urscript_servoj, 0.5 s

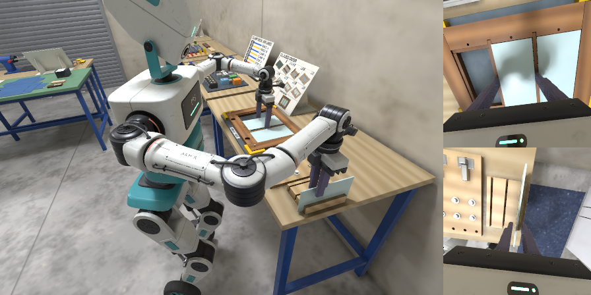R joints 87 21 -81 71 -95 96 24, 556 -121 82, 0 0 -100, 43 -90 0, 24. L joints 79 81 -84 111 -93 89 56, 376 418 31, -4 2 -100, 44 -90 -3, 98. Torso joints 334. Base. Camera 379 -660 629, -18 79 -58, 98 17 -7
servoj([1.5186, 0.3671, -1.4186, 1.2360, -1.6610, 1.6812, 0.4130]) # right
rq_move(207) # right
servoj([1.3854, 1.4145, -1.4740, 1.9310, -1.6203, 1.5463, 0.9719]) # left
rq_move(59) # left
set_torso([0.334])
set_base([0.000, 0.000, 0.0000])

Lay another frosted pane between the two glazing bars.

servoj([1.5187, 0.3665, -1.4184, 1.2350, -1.6606, 1.6813, 0.4126]) # right
servoj([1.3697, 1.4482, -1.4743, 1.9594, -1.6314, 1.4862, 0.9658]) # left
rq_move(79) # left
